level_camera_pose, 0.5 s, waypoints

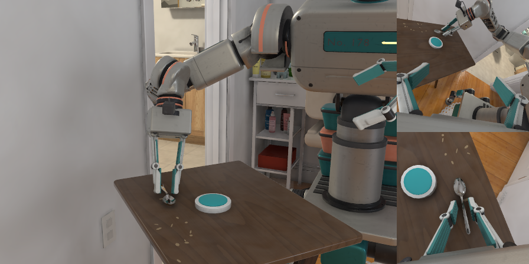R -76 368 885, -3 91 -41, -96 -14 -23, 28. L 317 160 821, -72 52 47, 28 -41 87, 144. Camera 1133, 0 26 97, 100 1 0
R481592471497591459404486477028 L579540455428552547528459587144

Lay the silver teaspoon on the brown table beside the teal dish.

R481577474497591459404486477046
